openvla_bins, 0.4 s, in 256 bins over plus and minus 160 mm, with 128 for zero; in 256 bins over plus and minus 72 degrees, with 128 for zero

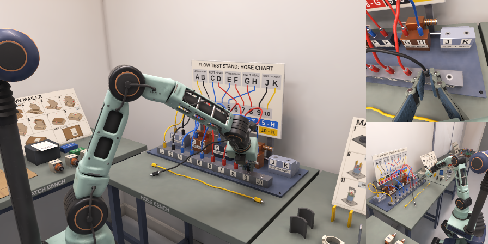R 241 163 1149, 29 51 81, 93 6 -37, 14. Base. Camera 572, -4 -96 -29

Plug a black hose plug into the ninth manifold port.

129 142 132 128 128 128 0 128 128 128
